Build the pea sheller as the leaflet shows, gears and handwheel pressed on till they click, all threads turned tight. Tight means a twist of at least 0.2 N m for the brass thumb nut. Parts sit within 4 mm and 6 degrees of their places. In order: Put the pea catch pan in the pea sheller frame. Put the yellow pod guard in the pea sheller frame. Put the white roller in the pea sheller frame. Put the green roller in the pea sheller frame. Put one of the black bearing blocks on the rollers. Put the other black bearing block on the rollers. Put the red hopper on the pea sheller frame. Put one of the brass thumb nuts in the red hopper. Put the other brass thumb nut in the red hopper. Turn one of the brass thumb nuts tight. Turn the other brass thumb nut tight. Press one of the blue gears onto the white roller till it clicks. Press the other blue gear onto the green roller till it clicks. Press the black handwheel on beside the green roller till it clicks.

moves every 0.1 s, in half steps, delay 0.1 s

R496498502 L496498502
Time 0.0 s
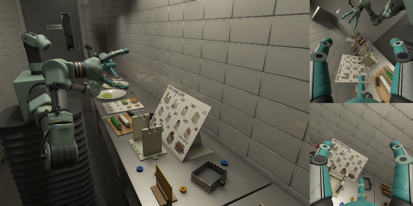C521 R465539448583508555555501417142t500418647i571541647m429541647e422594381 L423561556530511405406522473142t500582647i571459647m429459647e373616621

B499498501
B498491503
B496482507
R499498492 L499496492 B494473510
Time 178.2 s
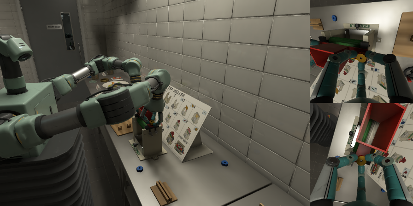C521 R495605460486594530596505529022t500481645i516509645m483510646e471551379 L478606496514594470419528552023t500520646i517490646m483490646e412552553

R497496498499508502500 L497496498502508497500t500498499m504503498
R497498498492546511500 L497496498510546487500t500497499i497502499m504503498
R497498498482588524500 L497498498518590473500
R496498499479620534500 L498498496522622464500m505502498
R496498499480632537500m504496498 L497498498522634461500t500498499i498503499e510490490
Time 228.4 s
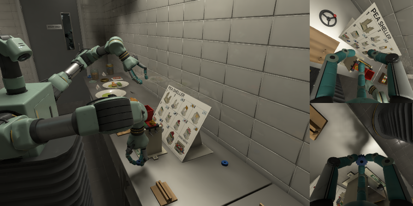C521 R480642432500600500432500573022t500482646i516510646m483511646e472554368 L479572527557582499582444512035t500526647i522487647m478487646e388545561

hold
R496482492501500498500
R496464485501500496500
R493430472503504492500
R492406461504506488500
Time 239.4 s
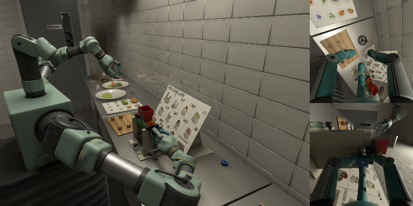C521 R501620456455494589545412517021t500484644i517511645m485512644e512598340 L437572559550582527565444552035t500526647i522487647m478487646e340545543

R493496510
R492496507
R494496505
R495496504
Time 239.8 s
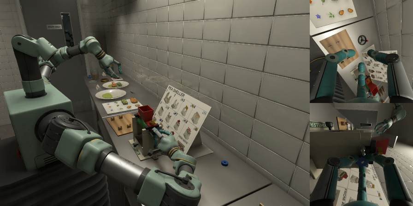C521 R501620456455494589545412517021t500484644i517510646m484512644e512598340 L437572559550582527565444552035t500526647i522487647m478487646e341545543

R494496501
R496496499
Rt500529481i462478468m536477470
R497496498t500526485i465479473m533479475
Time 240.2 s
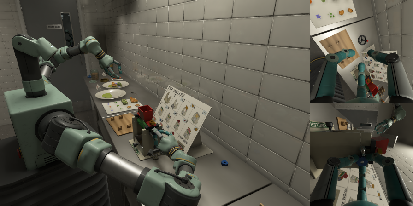C521 R501620456455494589545412517021t500484644i517510646m484512644e512598340 L437572559550582527565444552035t500526647i522487647m478487646e341545543

R498496496t500524486i468481476m530480477
R499496494t500522487i469482478m529481479
R500498493t500522488i471483480m528482481
Rt500521489i472483481m527483482
Ri473484482m526483483
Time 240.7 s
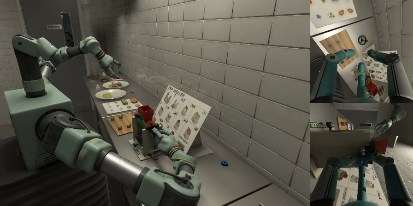C521 R501620456455494589545412517022t500483645i517510646m484511645e512597339 L437572559550582527565444552035t500526647i522487647m478487646e341545543

Rt500520489m526484483
R500498497
Ri474485483
Rt500515493i480488489m520488489
R497498500t500505498i493496497m507496497
R496498502t500499500i501500500m499500500
R495498504t500498500i501501500m498501500
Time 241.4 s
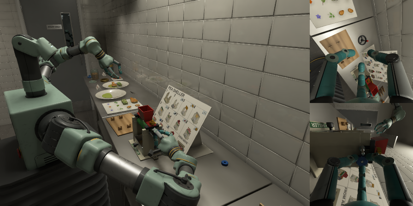C521 R501620455455494589545412517023t500482645i518510647m484512646e512597339 L437572559550582527565444552035t500526647i522487647m478487646e341545543

Rt500497500i502501500m497501500
Rt500496500i503502500m497501500
R498496499t500492500i507504499m493503500
R500496493t500493501i505503500m494502501
